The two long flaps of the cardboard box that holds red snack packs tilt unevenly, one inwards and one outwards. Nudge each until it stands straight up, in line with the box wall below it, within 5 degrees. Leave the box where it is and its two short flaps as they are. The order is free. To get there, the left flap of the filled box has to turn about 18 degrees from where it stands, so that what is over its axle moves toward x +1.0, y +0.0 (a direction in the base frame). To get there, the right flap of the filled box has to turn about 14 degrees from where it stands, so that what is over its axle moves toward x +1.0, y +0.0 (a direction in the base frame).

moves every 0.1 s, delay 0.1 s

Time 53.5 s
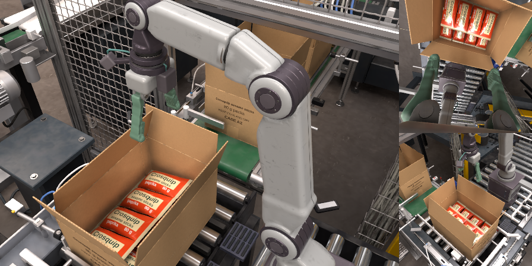C542 R475616383499600500553500585100

hold
R502502499
R506506496
R512514492
R519522489
R525529485
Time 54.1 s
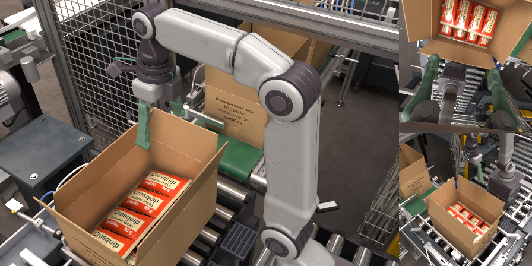C542 R480622380499600500553500585100

R529533482
R530534481
R529533482
R526529484
R521524487
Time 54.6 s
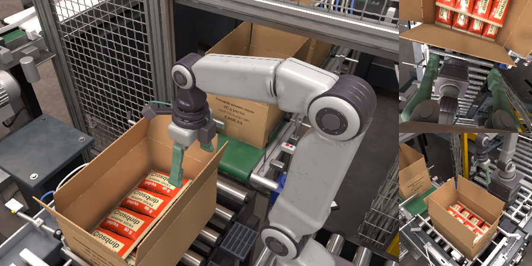C542 R495640371499600501553500585100

R515517490499500499500
R510510494
R505505497
hold
hold
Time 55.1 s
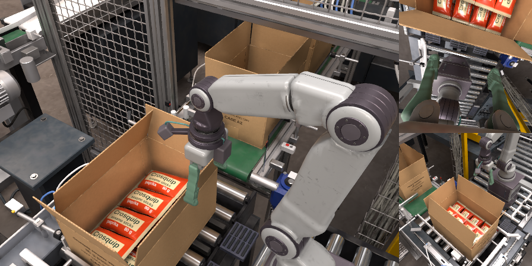C542 R500645368500600500553500585100

R500501500
R500505500
R499511501
R498519501
R497523502
R491521505
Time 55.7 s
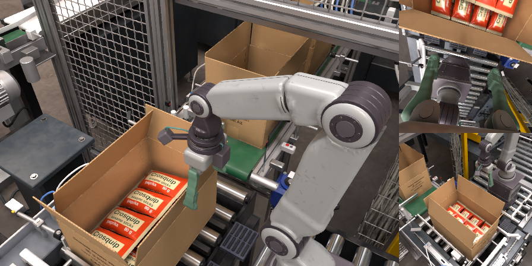C542 R499652369500600500553500585100

R485516509
R482508511
R482502512
R486500509
R492500505
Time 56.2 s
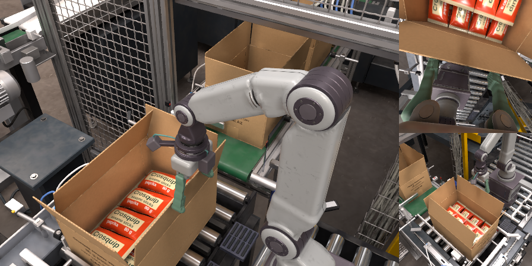C542 R491657374500600500553500585100

R496500503
hold
R500500500
hold
R500499499
R501495499
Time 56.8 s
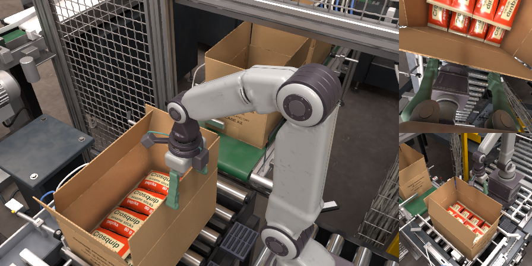C542 R489657374500600500553500585100

R503488499
R505477498501500500500
R502468499501500501500
R488472507
R472482518500500501500
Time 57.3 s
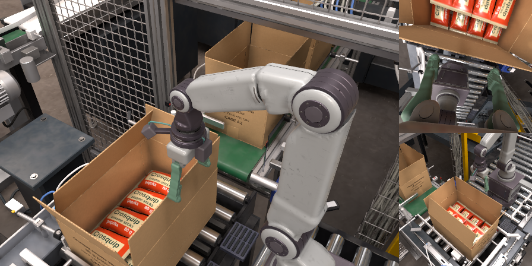C542 R490646374499600501553500585100

R461493525
R458501527501500501500
R457504528
R457504528501500502500
R458505527501500502500
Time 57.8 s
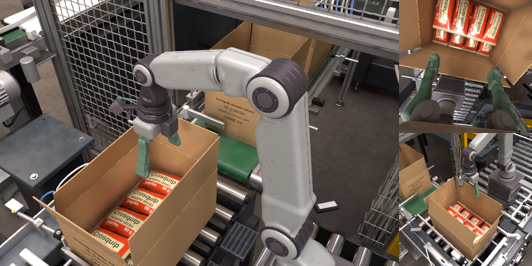C542 R469644387498600501553500585100

R461505525
R467504522501500502500
R474503517
R482502512501500501500
R489501507
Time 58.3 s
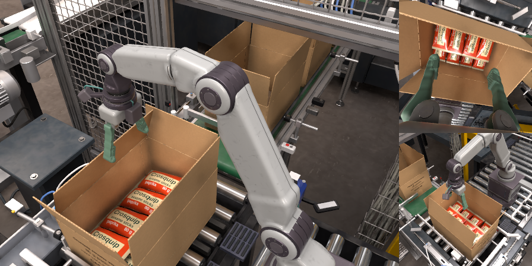C542 R451645398496600502553500585100

R495500503
R498500501
hold
hold
R500506500
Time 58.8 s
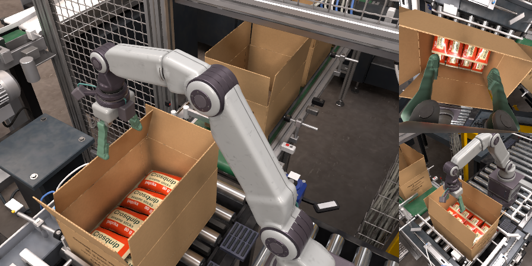C542 R449646399496600503553500585100

R499513501
R497521502
R495524503
R489520507
R482513511
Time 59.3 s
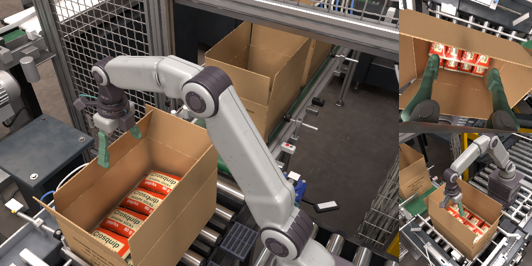C542 R447655401496600503553500585100

R479506513
R480502513
R485501510
R490500506
hold
